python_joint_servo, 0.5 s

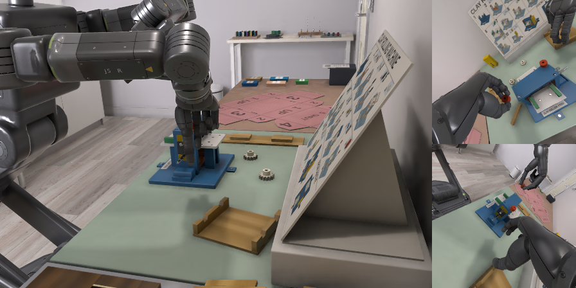R joints 99 36 -92 49 128 -91 -92, 585 -258 123, 0 0 -100, -25 97 0, 65, tips 15 7 124, 24 87 125, 6 86 125, -10 40 66, -21 39 59. L joints 107 22 -92 109 62 -86 87, 498 6 169, 0 0 -100, -100 3 0, 11, tips 15 -35 124, 25 -61 125, 6 -61 125, -9 -40 59, -20 -37 56. Torso joints 205. Base. Camera 845 -948 402, -27 90 -34, 96 27 -5
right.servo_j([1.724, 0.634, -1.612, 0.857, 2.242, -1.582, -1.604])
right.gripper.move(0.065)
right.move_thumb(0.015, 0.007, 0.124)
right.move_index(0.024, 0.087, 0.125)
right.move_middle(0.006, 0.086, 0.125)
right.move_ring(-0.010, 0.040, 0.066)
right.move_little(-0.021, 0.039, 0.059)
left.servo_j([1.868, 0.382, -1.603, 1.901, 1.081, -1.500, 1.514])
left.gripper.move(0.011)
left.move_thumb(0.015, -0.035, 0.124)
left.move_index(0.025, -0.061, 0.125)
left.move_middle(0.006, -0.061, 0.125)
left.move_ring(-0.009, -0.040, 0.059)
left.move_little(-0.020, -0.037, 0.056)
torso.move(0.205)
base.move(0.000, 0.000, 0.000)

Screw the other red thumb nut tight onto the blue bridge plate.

right.servo_j([1.724, 0.634, -1.612, 0.859, 2.243, -1.581, -1.604])
right.move_index(0.024, 0.088, 0.125)
left.servo_j([1.841, 0.295, -1.615, 1.838, 1.047, -1.523, 1.569])
left.gripper.move(0.000)
left.move_thumb(0.018, -0.056, 0.116)
left.move_index(0.022, -0.050, 0.121)
left.move_middle(0.006, -0.051, 0.120)
left.move_ring(-0.010, -0.040, 0.059)
left.move_little(-0.019, -0.037, 0.056)
